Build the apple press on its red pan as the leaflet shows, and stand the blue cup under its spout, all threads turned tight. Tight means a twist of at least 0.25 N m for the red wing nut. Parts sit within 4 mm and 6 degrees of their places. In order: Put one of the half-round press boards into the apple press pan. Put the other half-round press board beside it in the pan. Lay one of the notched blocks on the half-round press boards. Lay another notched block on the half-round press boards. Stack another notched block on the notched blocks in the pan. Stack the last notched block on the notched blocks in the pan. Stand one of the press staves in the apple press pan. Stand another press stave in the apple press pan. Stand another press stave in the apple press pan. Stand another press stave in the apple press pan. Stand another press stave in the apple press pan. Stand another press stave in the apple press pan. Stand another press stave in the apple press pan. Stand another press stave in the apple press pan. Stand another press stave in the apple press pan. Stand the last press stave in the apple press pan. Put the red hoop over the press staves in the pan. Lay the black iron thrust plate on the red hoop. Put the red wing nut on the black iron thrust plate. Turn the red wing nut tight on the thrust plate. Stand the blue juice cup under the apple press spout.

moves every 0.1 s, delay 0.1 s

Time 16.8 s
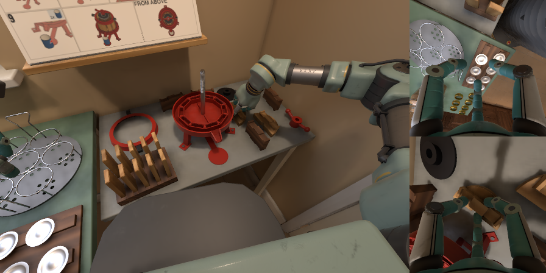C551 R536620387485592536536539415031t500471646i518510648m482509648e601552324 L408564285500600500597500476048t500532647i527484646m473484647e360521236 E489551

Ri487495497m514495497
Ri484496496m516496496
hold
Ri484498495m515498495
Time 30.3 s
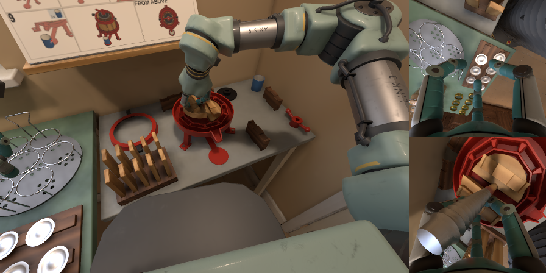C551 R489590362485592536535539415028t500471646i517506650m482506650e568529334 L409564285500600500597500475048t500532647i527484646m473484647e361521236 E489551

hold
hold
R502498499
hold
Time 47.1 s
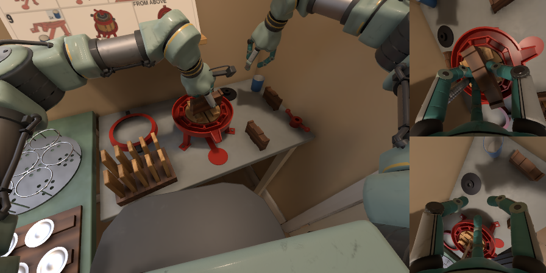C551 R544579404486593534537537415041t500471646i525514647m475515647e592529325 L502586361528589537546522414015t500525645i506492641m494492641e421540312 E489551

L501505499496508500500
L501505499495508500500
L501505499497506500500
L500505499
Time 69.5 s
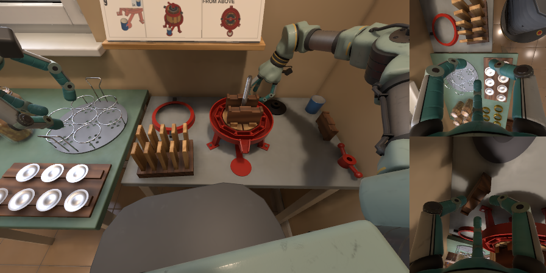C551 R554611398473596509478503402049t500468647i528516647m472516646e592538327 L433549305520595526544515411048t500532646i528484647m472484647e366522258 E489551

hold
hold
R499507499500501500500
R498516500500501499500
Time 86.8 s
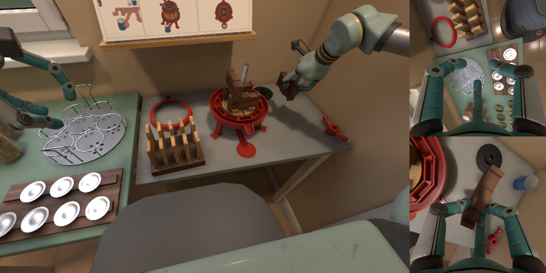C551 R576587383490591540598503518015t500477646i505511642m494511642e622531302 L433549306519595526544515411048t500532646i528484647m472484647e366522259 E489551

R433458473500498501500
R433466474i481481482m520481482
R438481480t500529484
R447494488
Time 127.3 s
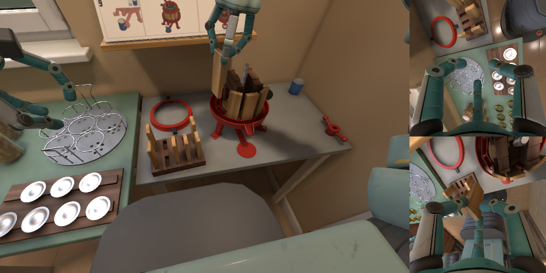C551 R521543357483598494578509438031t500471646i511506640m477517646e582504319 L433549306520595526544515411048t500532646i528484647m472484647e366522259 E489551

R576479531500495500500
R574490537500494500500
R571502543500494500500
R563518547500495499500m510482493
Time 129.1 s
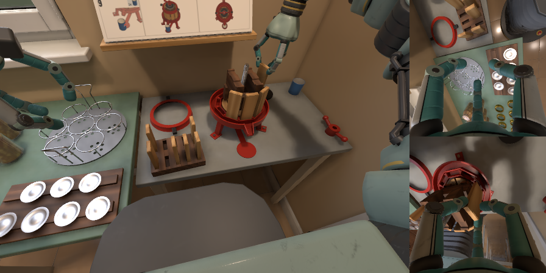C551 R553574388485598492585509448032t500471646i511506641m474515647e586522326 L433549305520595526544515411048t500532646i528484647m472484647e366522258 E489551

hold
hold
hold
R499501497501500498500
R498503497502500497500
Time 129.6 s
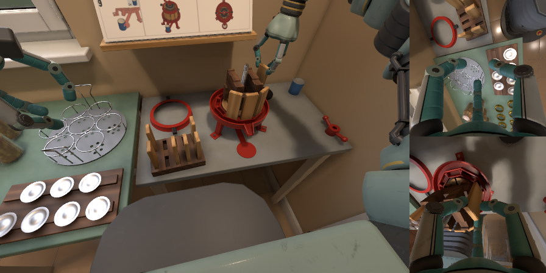C551 R553574388485598492585509448032t500471646i511506641m474515647e586522326 L433549305520595526544515411048t500532646i528484647m472484647e366522258 E489551

R498506497
R499509498
R500511498
R500511498499500501500
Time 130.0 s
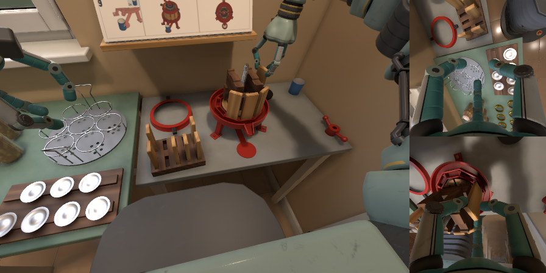C551 R553576387487599493585507448032t500471646i511506641m474515647e588523326 L433549305520595526544515411048t500532646i528484647m472484647e366522258 E489551

R500511499
R500510499
R500507499
hold
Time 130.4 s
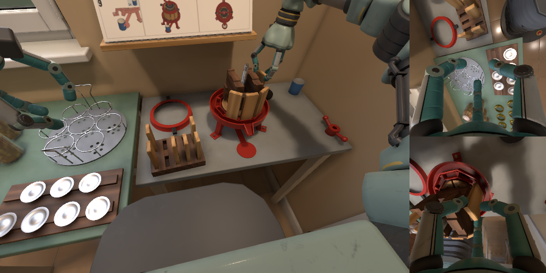C551 R552581387487599492585508448032t500471646i511506641m474515647e588525326 L433549305520595526544515411048t500532646i528484647m472484647e366522258 E489551

hold
Rt500510496m511490495
Rt500503499m503495499
Rt500499500i501500500m499500500
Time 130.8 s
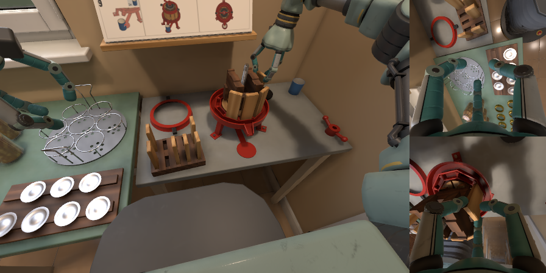C551 R552581387486599492585508448032t500471646i511506641m474516647e588525327 L433549306520595526544515411048t500532646i528484647m472484647e366522258 E489551

Rt500498500i502501500m498500500
Rt500497500i503502500m497501500
Rt500496500i504503501m496501500
Rt500493500i514508504m494503500
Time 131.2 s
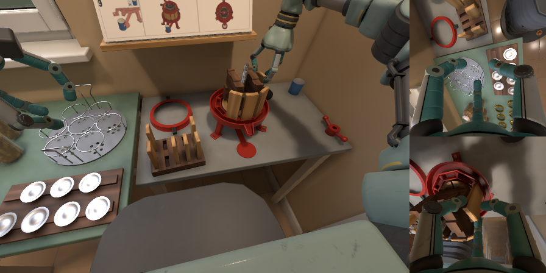C551 R552581387486599492585508448039t500467646i514508641m471517647e588525327 L433549306520595526544515411048t500532646i528484647m472484647e366522258 E489551

Rt500496500i515509504m497502499
Ri514508504m499501500
hold
Ri505503501
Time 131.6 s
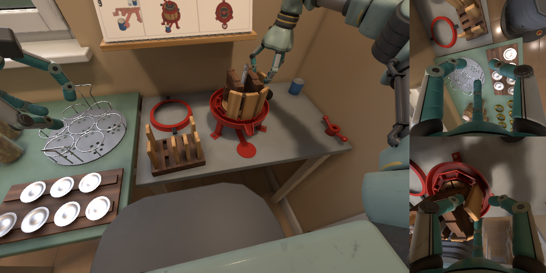C551 R552581387486599492585508448056t500463647i529517646m468519647e588525327 L433549305520595526544515411048t500532646i528484647m472484647e366522258 E489551

hold
hold
hold
R501492499
R501485501
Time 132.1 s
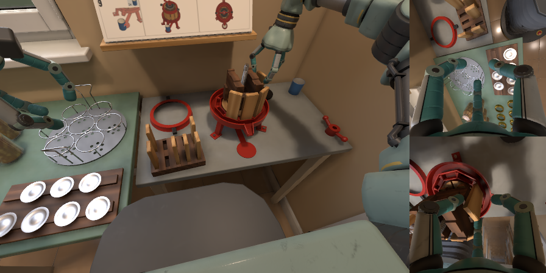C551 R552581387486599492585508448058t500463647i532518646m468519647e588525326 L433549305520595526544515411048t500532646i528484647m472484647e366522258 E489551

R501479502
R500479502
R500485500
R500492499
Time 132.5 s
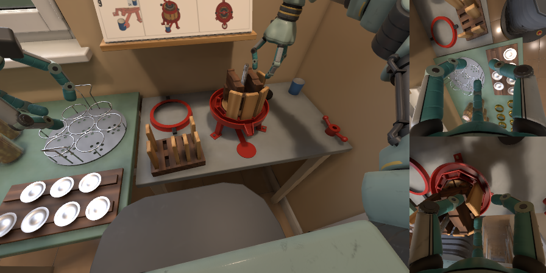C551 R553575388486599492585508448058t500463647i532518646m468519647e585522327 L433549305520595526544515411048t500532646i528484647m472484647e366522258 E489551

hold
hold
R504489484501497500500t500504500i497498500m504497499
R505480468501495501500t500512500i490494500m511493499
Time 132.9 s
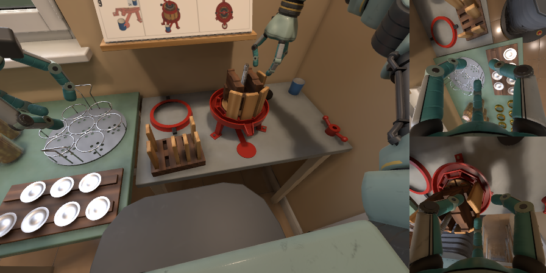C551 R553573386487599492586508449054t500465647i530517646m470517647e586522326 L433549305520595526544515411048t500532646i528484647m472484647e366522258 E489551

R496472450503495502500t500512500m511493500
R481474440504497504500t500512500i490494500m510494500
R462481438505496504500t500501500i499499500m501499500
R448491441504494503500t500506498i493496498m507496497
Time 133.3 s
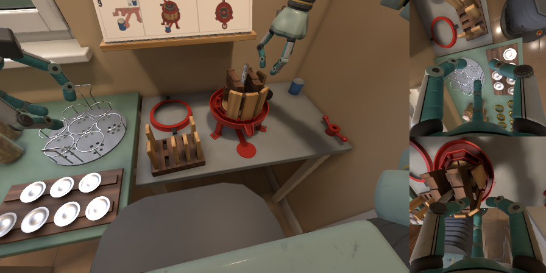C551 R548566371484599496587513453031t500477647i521512646m480512647e600518317 L433549305520595526544515411048t500532646i528484647m472484647e366522259 E489551

R439501448503489501500t500504500i496498500m504498500
R434508453501485500500e479497512
R432514457498481498500t500499501i501501501m499501501e465496520
R431518460496479497500t500505498i493496497m507496497e453497525
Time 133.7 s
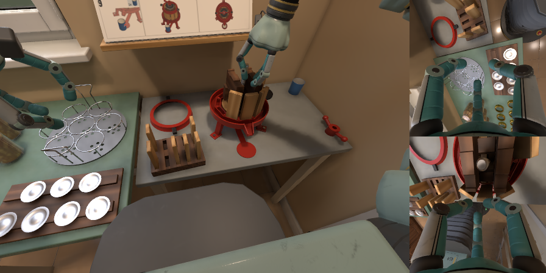C551 R525568353485599495595513470024t500480646i518510646m483510646e596516319 L433549306520595526544515411048t500532646i528484647m472484647e366522259 E489551

R431521462494477496500t500501500i499499500m501500500
R431524464493476496500t500504498i496497498m505497498
R432526465491475496500t500507497i492496496m508495496
R432528466490475496500t500498501i502501501m497501501
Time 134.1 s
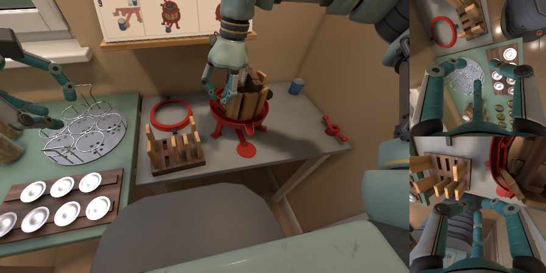C551 R505575342493599486600506493013t500485644i513507644m488507644e576517328 L433549306520595526544515411048t500532646i528484647m472484647e366522259 E489551

R434530466489476496500
R437533467489478497500
R447533471491483498500t500498501
R460531477493487499500
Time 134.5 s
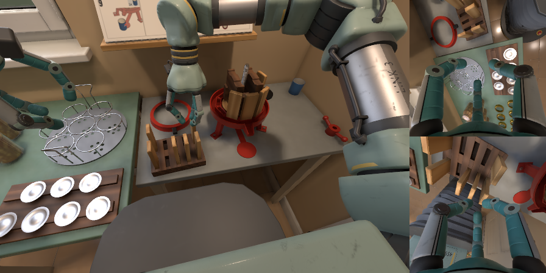C551 R484586331503596473598503519021t500481647i516509646m484509646e551523333 L433549306520595526544515411048t500532646i528484647m472484647e366522258 E489551

R477520486496493500500
R490510493
hold
hold
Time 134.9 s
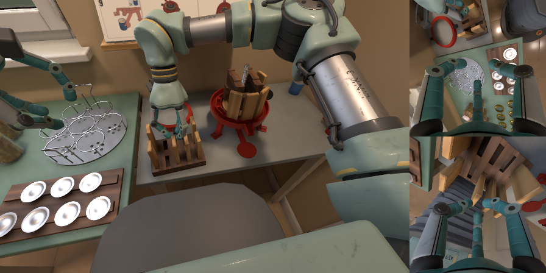C551 R478592327505595469597503525022t500481647i516509646m483509646e544527334 L433549305520595526544515411048t500532646i528484647m472484647e366522259 E489551

hold
hold
hold
hold
R503499499
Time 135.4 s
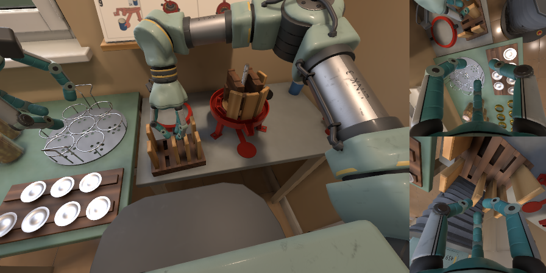C551 R478592327505595469597503524022t500481647i516509646m483509646e544527334 L433549306520595526544515411048t500532646i528484647m472484647e366522259 E489551

hold
hold
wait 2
Rt500494499i496498500m504498500
hold
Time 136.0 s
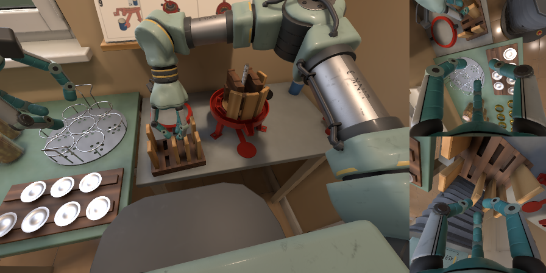C551 R478592327505595469597503524022t500481647i516509646m483509646e545527334 L433549306520595526544515411048t500532646i528484647m472484647e366522259 E489551

Rt500493500
Rt500495500i496498500m504498500
hold
Rt500498500
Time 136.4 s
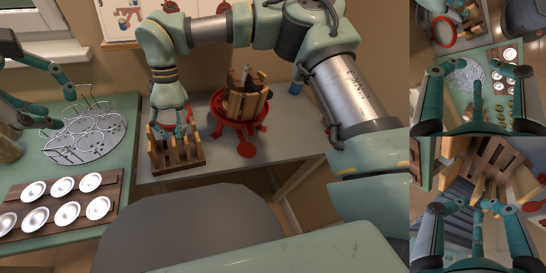C551 R478592327505595469597503524021t500473646i512507646m488507646e545527334 L433549306520595526544515411048t500532646i528484647m472484647e366522259 E489551

hold
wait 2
R501506500500499500500
R501513500
R501518500
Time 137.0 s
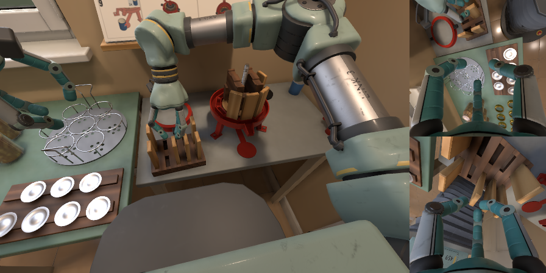C551 R478592328505595469597503525019t500471646i510506646m489506646e544528335 L433549306520595526544515411048t500532646i528484647m472484647e366522259 E489551

R502517499
R502511499
hold
hold
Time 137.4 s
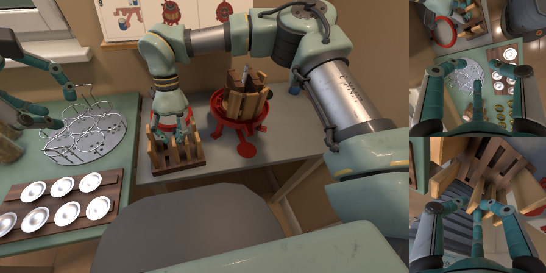C551 R478598327505595469597503525019t500471646i510506646m489506646e544531335 L433549306520595526544515411048t500532646i528484647m472484647e366522259 E489551

R501499499
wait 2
Rt500504500i498499500m502499500
hold
Rt500504500
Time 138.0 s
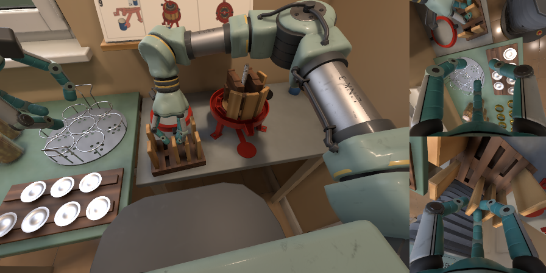C551 R478598328505595469597503525016t500474646i509505646m491505646e544531335 L433549306520595526544515411048t500532646i528484647m472484647e366522259 E489551

Rt500504500
Rt500504500
Rt500504500
Rt500504500
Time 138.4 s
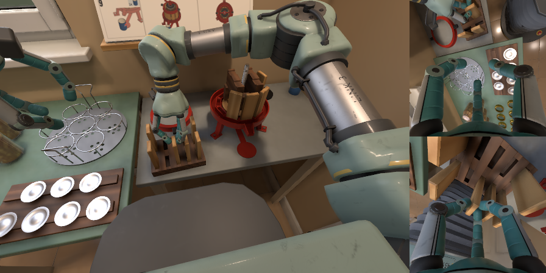C551 R478598328505595469597503525012t500479646i509505646m491505646e544531335 L433549306520595526544515411048t500532646i528484647m472484647e366522259 E489551

Rt500505498i494496496m507496496
Rt500517492i479487485m522487485
Rt500527484i468481471m532481470
R500499499t500530480i467480466m533480465
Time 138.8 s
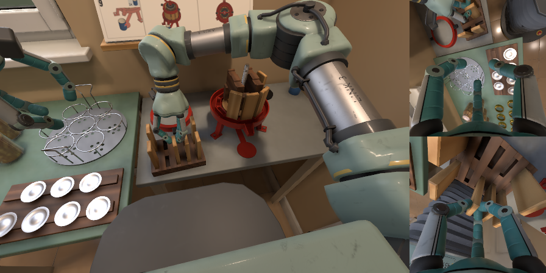C551 R478598328505595469597503525004t500481645i505503644m495503644e544531335 L433549306520595526544515411048t500532646i528484647m472484647e366522259 E489551

Ri467481467m533480466
R499499499t500529481
Rt500529482
R499499499
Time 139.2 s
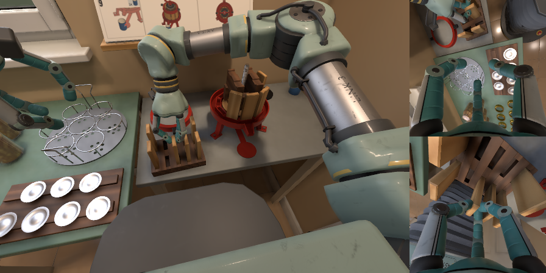C551 R478598328505595469597503525004t500482645i505504644m495504644e543531335 L433549306520595526544515411048t500532646i528484647m472484647e366522259 E489551

R499499499
R499499498
R499499498
hold
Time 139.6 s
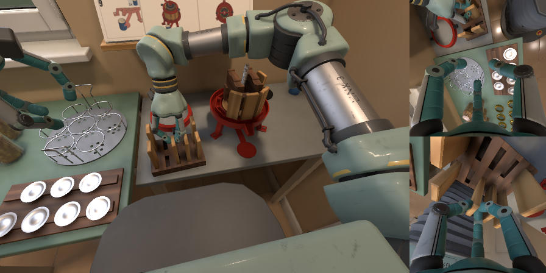C551 R477598327506595469597503525004t500482645i505504644m495504644e543531335 L433549306520595526544515411048t500532646i528484647m472484647e366522259 E489551

hold
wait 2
R500493499
R500483499
R501473499
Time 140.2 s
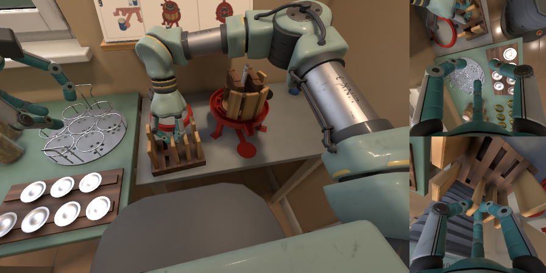C551 R477598327506595469597502525004t500482645i505504644m495504644e542530335 L433549305520595526544515411048t500532646i528484647m472484647e366522258 E489551

R502468498500501501500
R506470486500503502500
R512477467500506502500
R528481455500507502500
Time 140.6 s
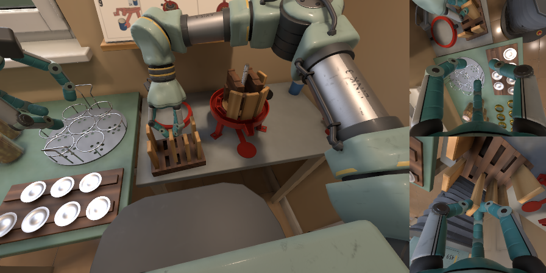C551 R477588325504595469597503524004t500482645i505504644m495504644e546525334 L433549305520594526544515411048t500532646i528484647m472484647e366522259 E489551

R546481454499506501500
R564479469499503501500
R575479490499501501500
R580481511
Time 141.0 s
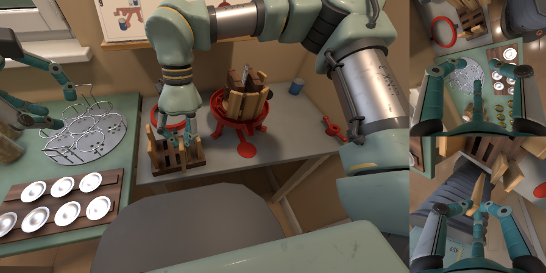C551 R492582312501595469598505518004t500482645i505504644m495504644e565522332 L433549306520594526544515411048t500532646i528484647m472484647e366522259 E489551

R581483525
R579484534499499500500
R576484540499500500500
R573485546
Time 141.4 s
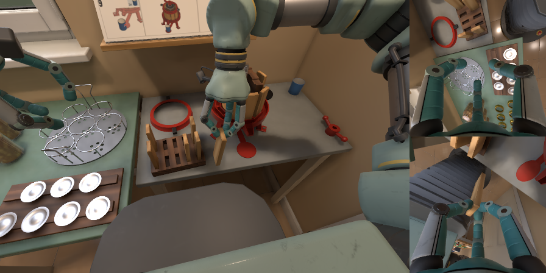C551 R518577321499595469598506518004t500482645i505504644m495504644e590520324 L433549306520595526544515411048t500532646i528484647m472484647e366522259 E489551

R571485549500502500500
R569486553500504500500
R567485556500505500500
R563486560500507500500
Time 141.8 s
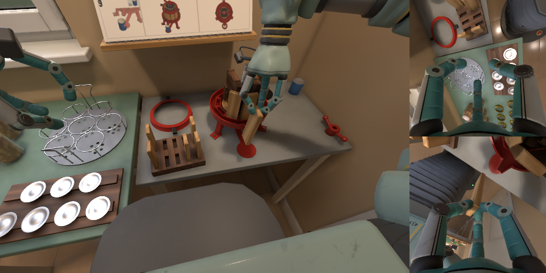C551 R543572340497595468599508514004t500482645i505504644m495504644e602519316 L433549306520595526544515411048t500532646i528484647m472484647e366522259 E489551

R558486564500508500500
R548489566500511499500
R533493567501514499500
R518498563501515499500
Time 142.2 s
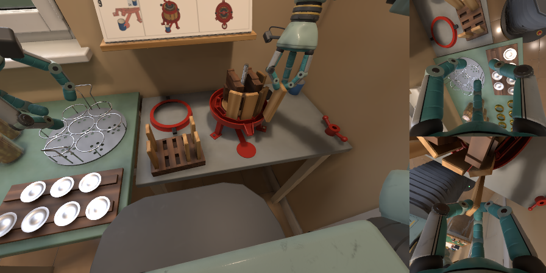C551 R560568361493594468600508502004t500482645i505504644m495504644e597516318 L433549306519595526544515411048t500532646i528484647m472484647e366522259 E489551

R496508550501515500500
R480515534501512500500
R477515517501508500500
hold
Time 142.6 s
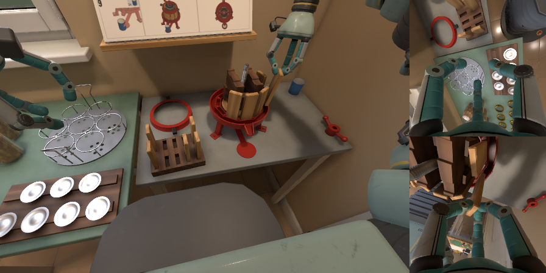C551 R557571374488595469599508488004t500482645i505504644m495504644e586520325 L433549305519595526544515411048t500532646i528484647m472484647e366522258 E489551

hold
hold
hold
hold
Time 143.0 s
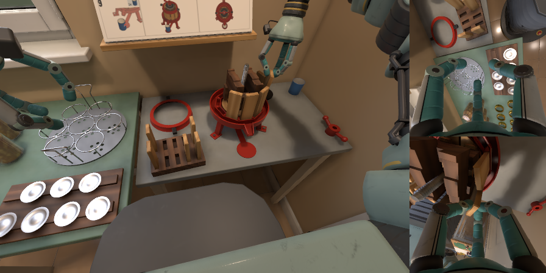C551 R555573376488595470599509486004t500482645i505504644m495504644e585521326 L433549305519595526544515411048t500532646i528484647m472484647e366522258 E489551

hold
hold
R499499498
hold
hold
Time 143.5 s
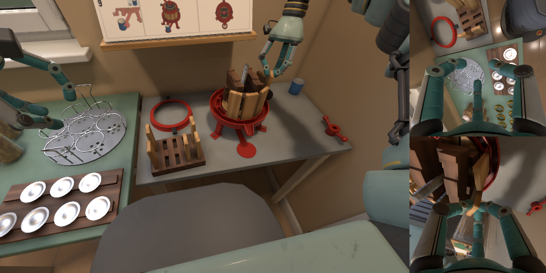C551 R555573376488595471599508486004t500482645i505504644m495504644e585521326 L433549305520595526544515411048t500532646i528484647m472484647e366522258 E489551

hold
R501500498499499498500
R502501497499499496500
R502502497499499496500
R501503497500499497500
